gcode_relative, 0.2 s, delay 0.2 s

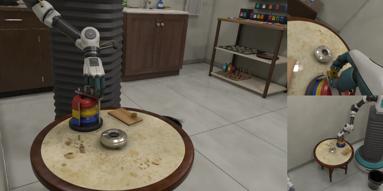R 238 -508 655, 1 0 -100, 51 -86 0, 19, tips 14 30 124, 24 64 126, 6 64 125, -11 42 56, -22 42 51. Base. Camera 582 -1372 1030, -17 91 -38, 98 21 6

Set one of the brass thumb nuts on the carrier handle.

G91 G1 X0.6 Y-0.7 Z-0.1 A-0.1 B0.1 C-23.6 S4.1
